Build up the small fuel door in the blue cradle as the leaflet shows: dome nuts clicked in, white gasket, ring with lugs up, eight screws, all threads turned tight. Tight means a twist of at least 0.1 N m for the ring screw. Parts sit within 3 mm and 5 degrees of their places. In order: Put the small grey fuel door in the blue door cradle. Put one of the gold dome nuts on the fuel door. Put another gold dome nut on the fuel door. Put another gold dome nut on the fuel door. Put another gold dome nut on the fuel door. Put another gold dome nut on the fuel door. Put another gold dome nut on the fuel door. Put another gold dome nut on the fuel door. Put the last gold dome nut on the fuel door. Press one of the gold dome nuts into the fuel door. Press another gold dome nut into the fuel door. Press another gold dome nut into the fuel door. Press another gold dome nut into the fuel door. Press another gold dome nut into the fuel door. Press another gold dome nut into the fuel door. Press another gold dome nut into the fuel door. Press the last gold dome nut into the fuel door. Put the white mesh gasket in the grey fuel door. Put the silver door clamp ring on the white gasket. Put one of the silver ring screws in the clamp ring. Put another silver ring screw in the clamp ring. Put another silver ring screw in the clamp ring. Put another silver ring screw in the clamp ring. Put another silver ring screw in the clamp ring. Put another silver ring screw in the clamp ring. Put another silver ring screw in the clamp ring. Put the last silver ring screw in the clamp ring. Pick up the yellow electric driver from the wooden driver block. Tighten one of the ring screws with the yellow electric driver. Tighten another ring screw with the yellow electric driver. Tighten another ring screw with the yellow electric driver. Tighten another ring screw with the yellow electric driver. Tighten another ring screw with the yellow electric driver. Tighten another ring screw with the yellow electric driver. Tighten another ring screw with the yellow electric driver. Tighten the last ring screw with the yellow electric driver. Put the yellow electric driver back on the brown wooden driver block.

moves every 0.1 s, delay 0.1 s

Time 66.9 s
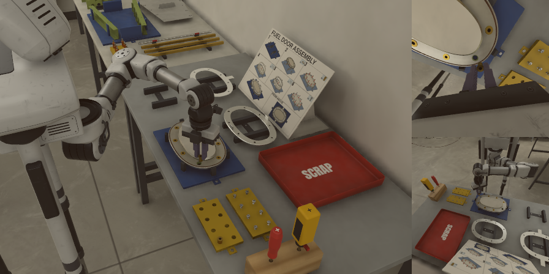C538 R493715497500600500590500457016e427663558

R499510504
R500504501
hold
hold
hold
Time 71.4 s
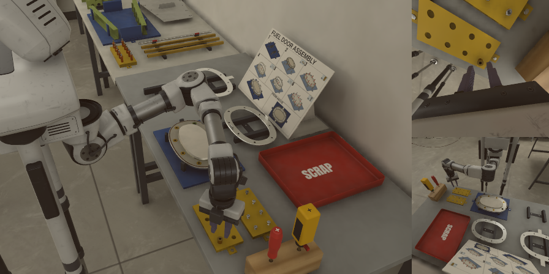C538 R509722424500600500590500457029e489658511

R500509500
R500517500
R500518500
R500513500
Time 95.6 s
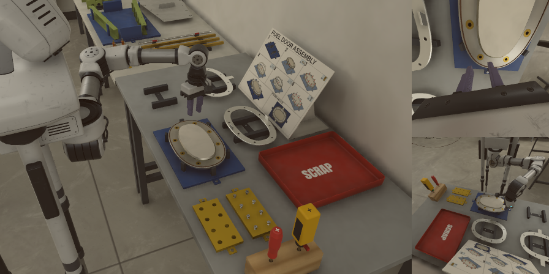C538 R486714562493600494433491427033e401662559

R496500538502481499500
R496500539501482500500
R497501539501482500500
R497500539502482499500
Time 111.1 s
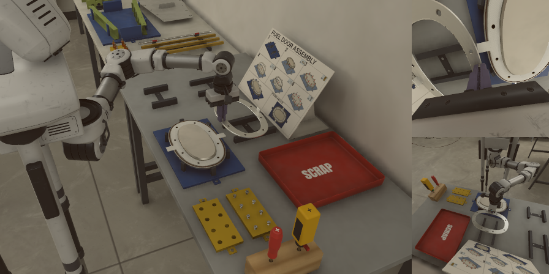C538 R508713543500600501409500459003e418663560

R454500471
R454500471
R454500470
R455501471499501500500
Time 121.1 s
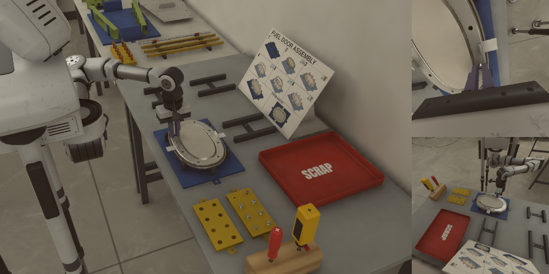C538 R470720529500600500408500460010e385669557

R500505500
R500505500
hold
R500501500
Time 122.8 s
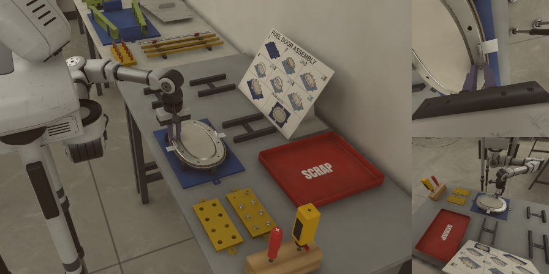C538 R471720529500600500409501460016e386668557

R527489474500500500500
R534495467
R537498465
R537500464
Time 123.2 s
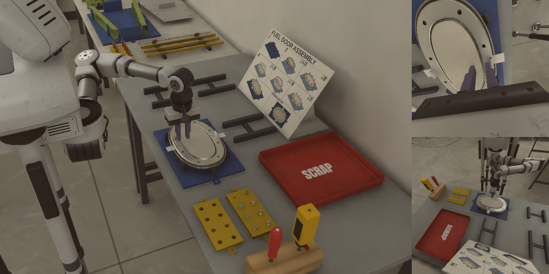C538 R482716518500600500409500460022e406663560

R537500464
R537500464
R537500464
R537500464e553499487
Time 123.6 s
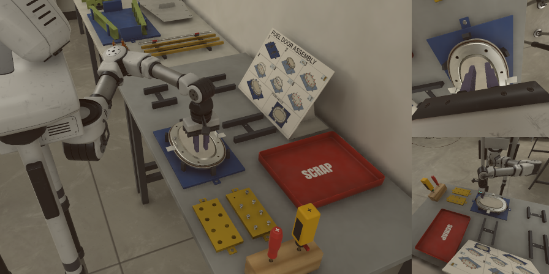C538 R498716502500600500409500460022e431659557

R537500464
R537500465
R537500465
R537499464
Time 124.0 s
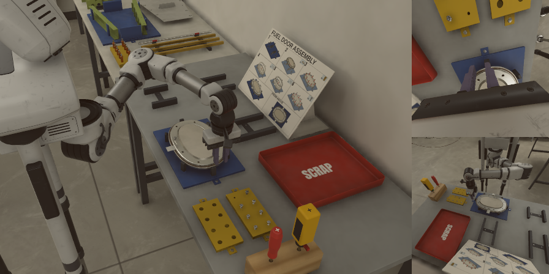C538 R514716487499600501409500459022e453659548

R536501465
R532506470
R526513476
R515517486
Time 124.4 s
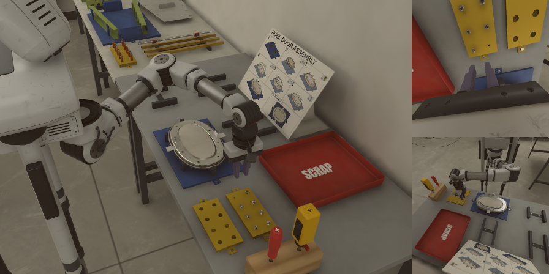C538 R529717474500600501409500460022e469659537

R506518494
R501511499
R500504500
hold
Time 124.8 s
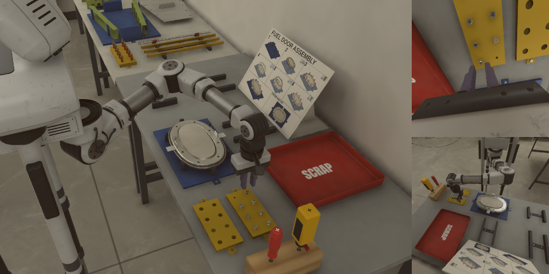C538 R532723471500600501409500460022e471662536

hold
R500508500
R500516500
R500517500
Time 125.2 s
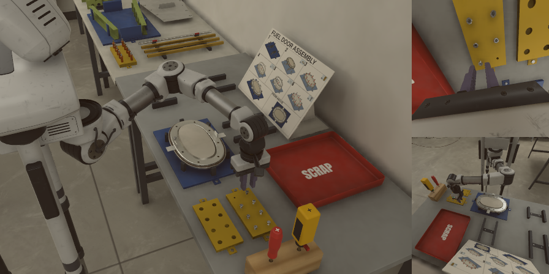C538 R532727471500600501409500460022e471663536

R500513500
hold
R500502500
hold
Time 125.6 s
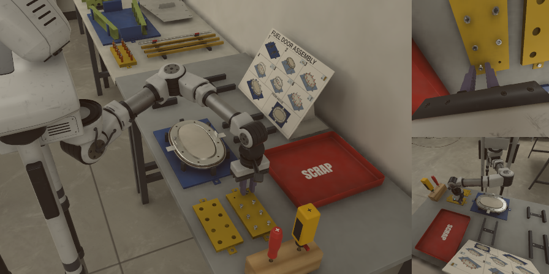C538 R532730471500600501409500460022e471665537

R500500500499500500486
hold
R500500500500500500500
hold
hold
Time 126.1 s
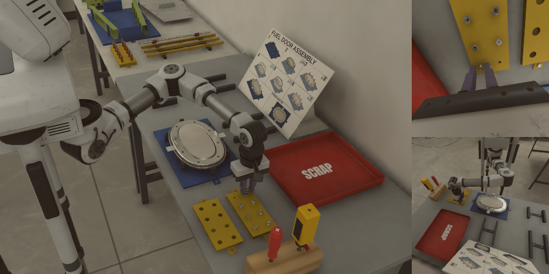C538 R532730471500600500409500460010e471665537

hold
hold
R500500500500500500496
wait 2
R500490500
R499477501
R498463504
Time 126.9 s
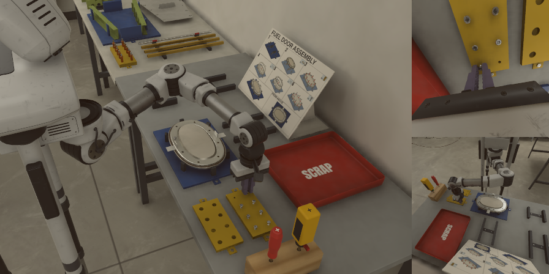C538 R532727471500600500409500460010e470663537

R496457510
R490467525
R483484541
R480495549
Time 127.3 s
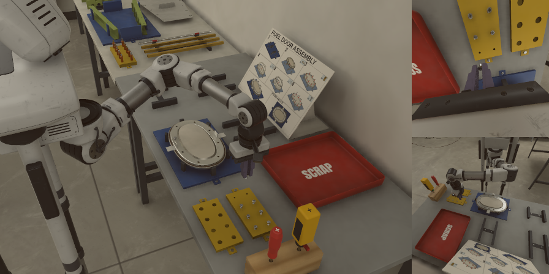C538 R529712479500600500409500460010e461657542

R479499551
R479500551
R479500551
R479500551
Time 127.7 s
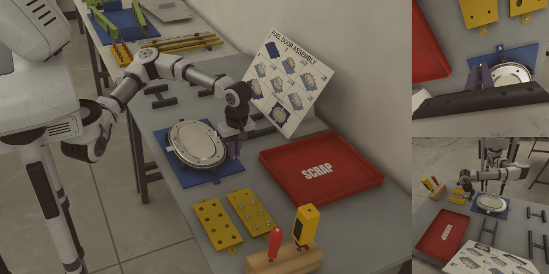C538 R520712500500600500408500460010e443658552

R480501550
R482503545
R484506538
R490512524
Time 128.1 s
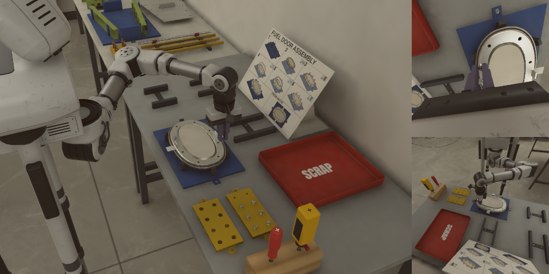C538 R511713520500600500408500460010e428661558

R496516510
R500512502
hold
hold
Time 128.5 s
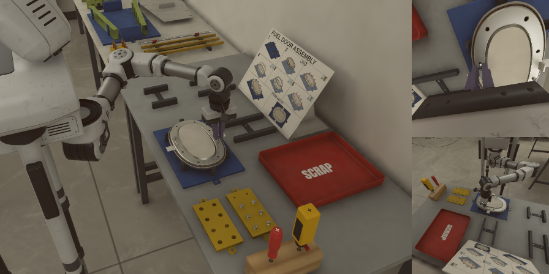C538 R509718525500600500408500460010e426663558

hold
R500501500
R500503500
R500505500e500505501
R500506500e501507501
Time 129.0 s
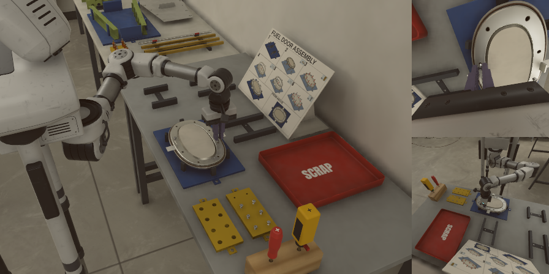C538 R509718525500600500409500460010e426664559

R500506500
R500506500
R500505500
R500505500
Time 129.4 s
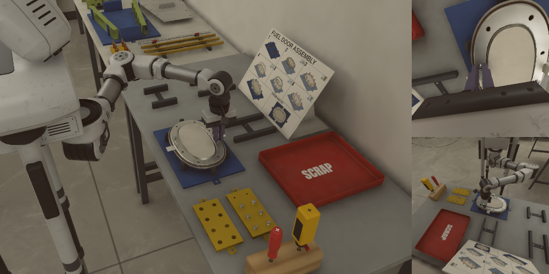C538 R509721525500600500408500460010e426666559

R500504500
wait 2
R500501500500500500510
R500501500500500500506
hold
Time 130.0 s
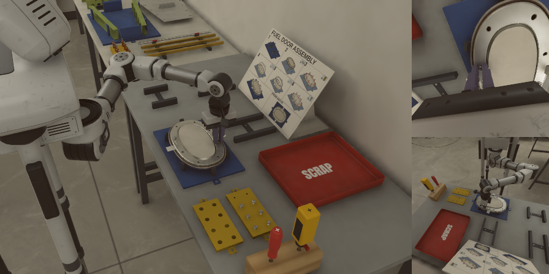C538 R509722525500600500409500460010e426666559

hold
hold
hold
hold
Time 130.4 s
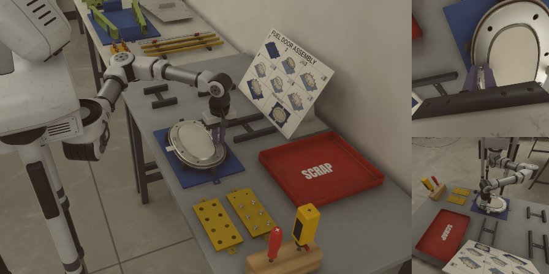C538 R509722525500600500408500460016e426666559

hold
R500491500
R501483496500500500506
R504483482
R508489466
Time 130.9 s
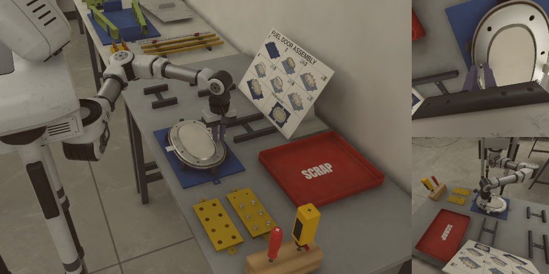C538 R510718523500600500409500460016e428664558

R511494455
R512498452
R512500451
R512500451
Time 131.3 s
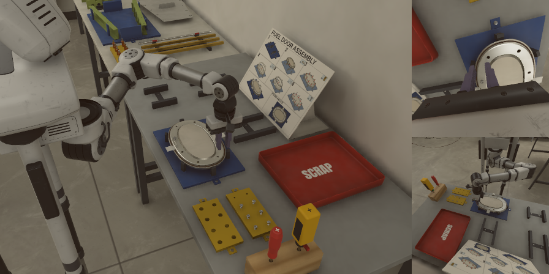C538 R514716505500600500409500460022e442661554

R511500451
R511500451
R512500451
R512500451
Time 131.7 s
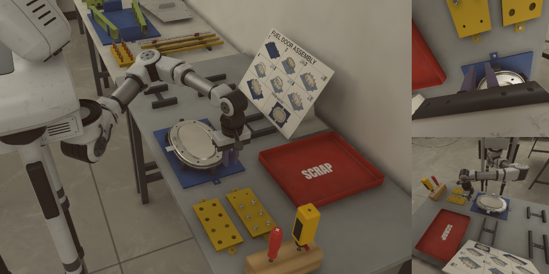C538 R520716484500600500409500460022e458658545

R512500452
R511501453
R510507459
R508513467
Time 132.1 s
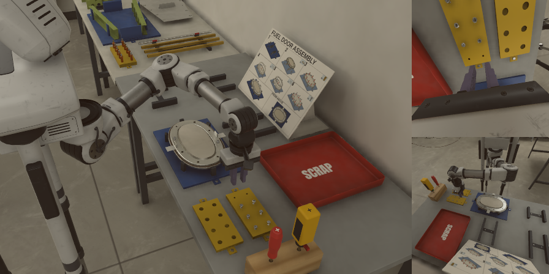C538 R525716463500600500409500460022e472657533

R505517481
R501518493
R500511499
hold
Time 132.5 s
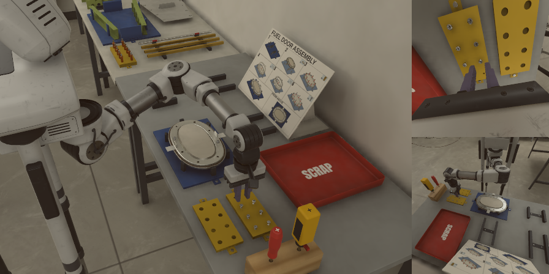C538 R526723456500600500409500460022e476660530

hold
R500508500
R500516500
R500517500
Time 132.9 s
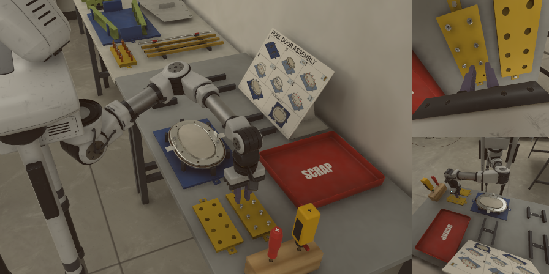C538 R526726456500600500409500460022e476662530

R500512500
R500506500
R500502500
hold
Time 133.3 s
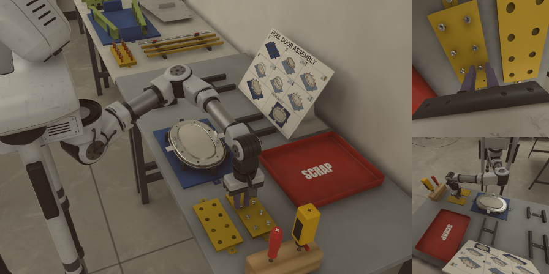C538 R526730456500600500408500460022e477663531

R500500500500500500486
hold
hold
hold
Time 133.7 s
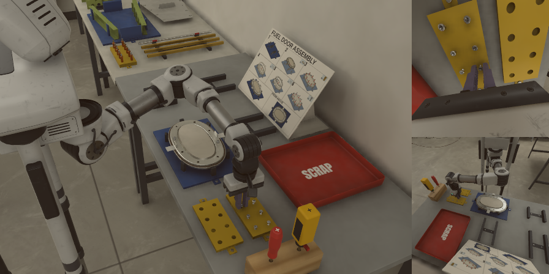C538 R526730456500600500408500460010e477663531

hold
hold
R500491500500500500496
R499481500
R498467502e496489501
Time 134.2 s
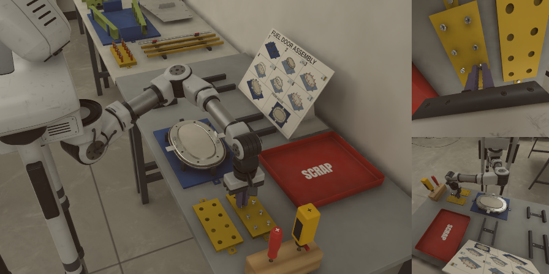C538 R526726456500600500409500460010e476661531

R496459505e492484503
R486466516
R475480528
R469491536
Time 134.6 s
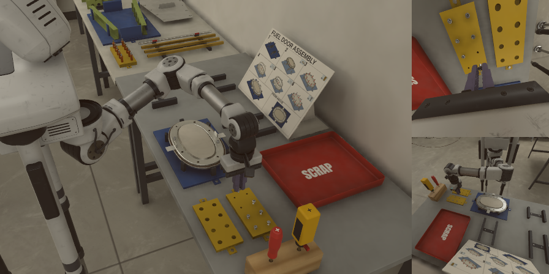C538 R521713463501600500408501460010e468656536

R468497538
R467500539
R467501539
R467501539
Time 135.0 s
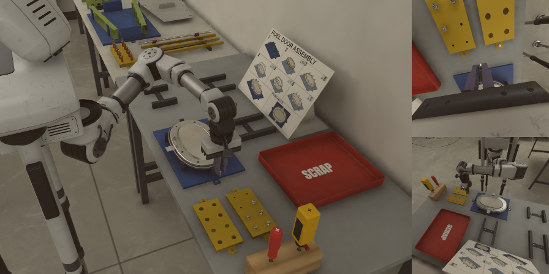C538 R506712479501600500408501460010e450657549

R467501538
R467500538
R467500539
R467500539
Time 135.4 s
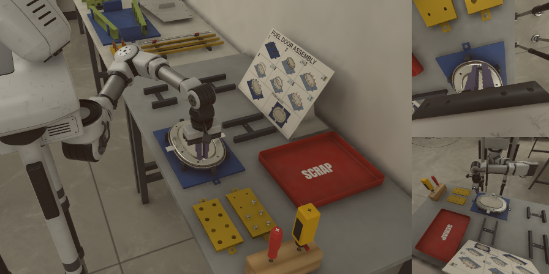C538 R492712495501600500408500460010e427660558

R468501537
R471504533
R477507527
R487512516
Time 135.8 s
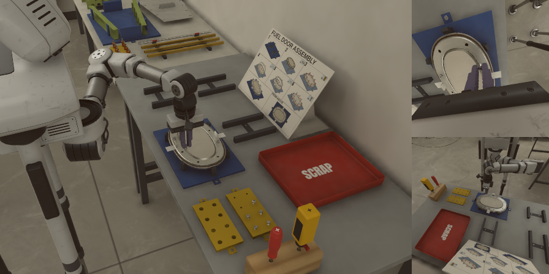C538 R480713509501600499408500460010e406665560

R495515507
R499510501
R500503500
hold
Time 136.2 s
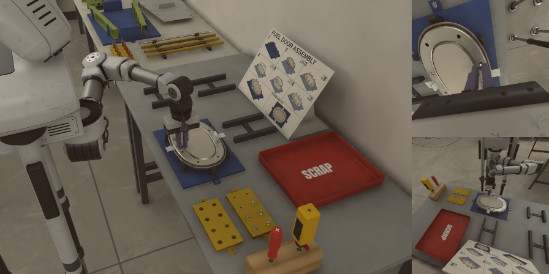C538 R478717511500600500408500460010e403667560

hold
R500501500
R500504499
R500505499
R500505500
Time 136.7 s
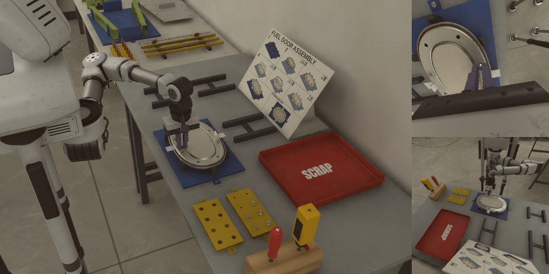C538 R478719511500600500408500460010e403668560

R500505500
R500506500
R500506500
R500506500
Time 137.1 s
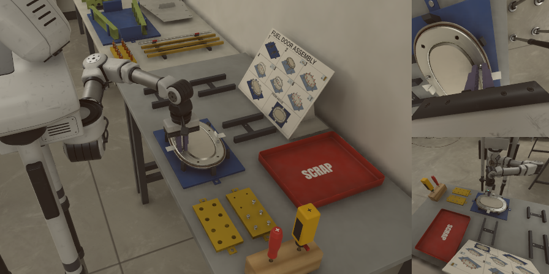C538 R478721511500600500408500460010e403669560

R500504500
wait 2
R500500500
hold
R500500500500500500504
hold
R500500500500500500510
R500500500500500500506
hold
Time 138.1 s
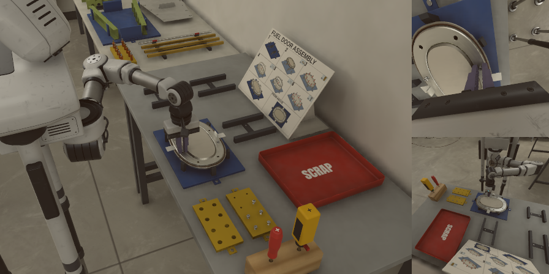C538 R478722511500600500408500460014e403669560

hold
hold
hold
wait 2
R501491500
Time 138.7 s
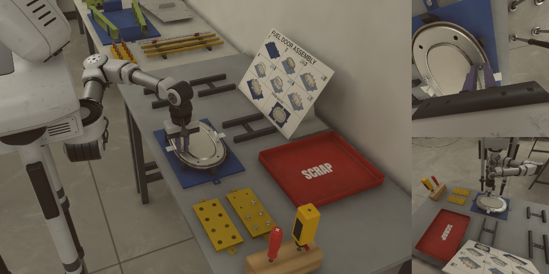C538 R478722511500600500408500460016e403669560

R503483497500500500506
R516484486
R530490474
R538496466
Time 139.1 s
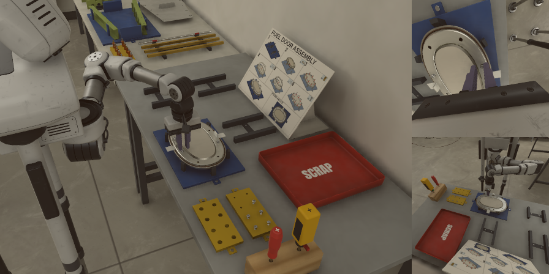C538 R483716507500600500408500460022e414664560

R540499465
R540500464
R540500464
R540500465
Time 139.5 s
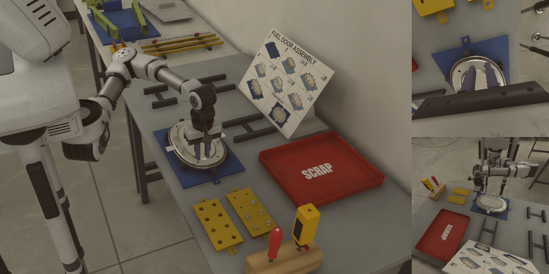C538 R500716492500600500408500460022e440660554

R540500465
R540500464
R540500464
R540500465
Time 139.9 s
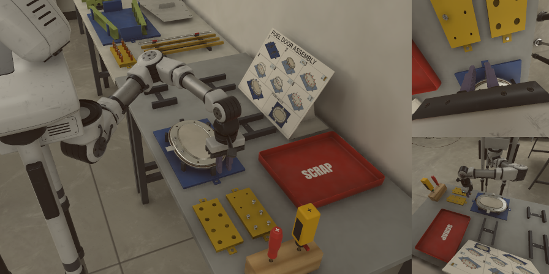C538 R517716477499600500409500460022e461659543

R539501466
R535506470
R529512475
R518517485
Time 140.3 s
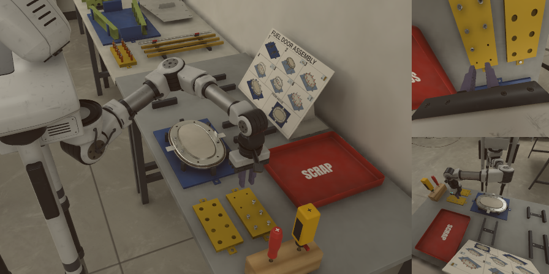C538 R533717464500600500409500460022e476660530

R507518495
R502512500
hold
hold
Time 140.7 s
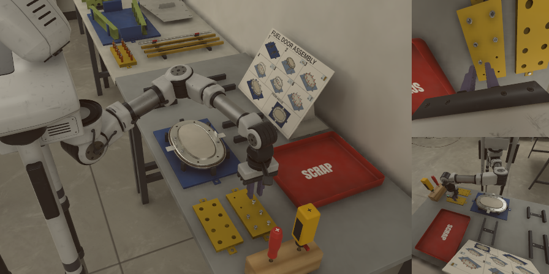C538 R537723461500600500409500460022e478663529

hold
R500508500
R500516500
R500517500e502512501
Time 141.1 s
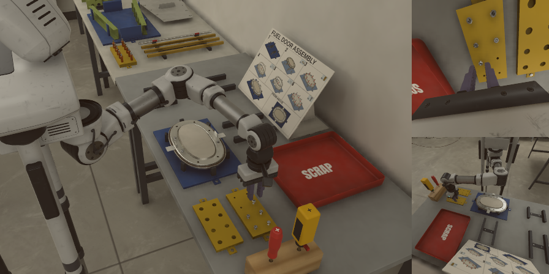C538 R537727461500600500408500460022e478664529

R500512500
R500506500
hold
hold
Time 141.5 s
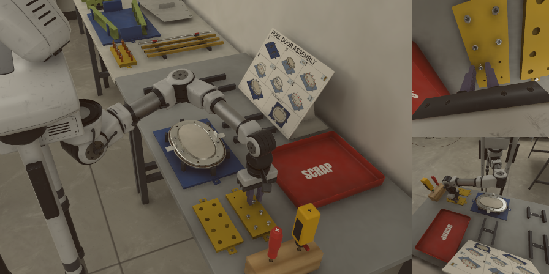C538 R537730461500600500408500460022e479667529

R500500500500500500486
hold
hold
hold
R500500500500500500496
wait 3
R500490500
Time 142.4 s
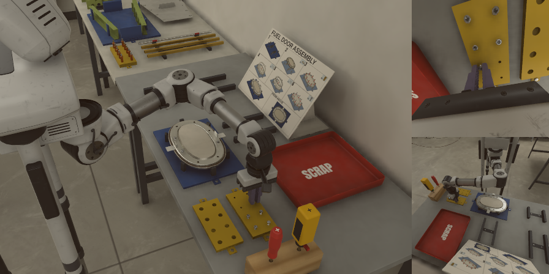C538 R537730461500600500408500460010e479667529

R499479500
R498465503
R497458508
R491467522
